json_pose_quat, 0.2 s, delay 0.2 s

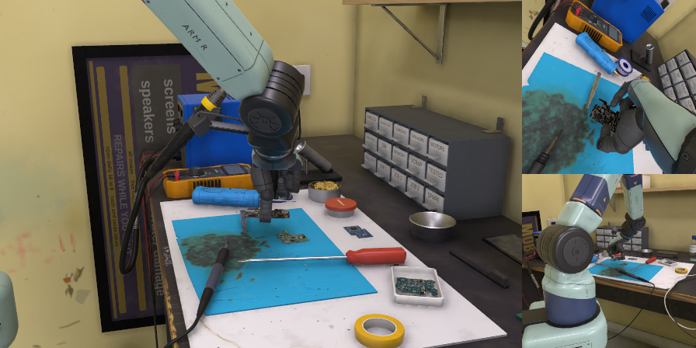R 273 423 38, -1 1 -100, -48 88 1, 22, tips 17 21 107, 17 72 108, 6 44 64, -10 42 58, -22 41 52. Camera 708 -296 357, -50 82 -28, 85 52 -1
{"arm": {"position": [0.273, 0.423, 0.038], "rotation": [0.002, 0.246, -0.969, -0.004], "gripper": 0.022, "thumb": [0.017, 0.021, 0.107], "index": [0.017, 0.072, 0.108], "middle": [0.006, 0.044, 0.064], "ring": [-0.010, 0.042, 0.058], "little": [-0.022, 0.041, 0.052]}}

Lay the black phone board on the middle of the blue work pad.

{"arm": {"position": [0.285, 0.374, 0.027], "rotation": [0.003, 0.246, -0.969, -0.003], "gripper": 0.007, "thumb": [0.016, 0.024, 0.105], "index": [0.017, 0.068, 0.107], "ring": [-0.010, 0.041, 0.058], "little": [-0.021, 0.041, 0.053]}}
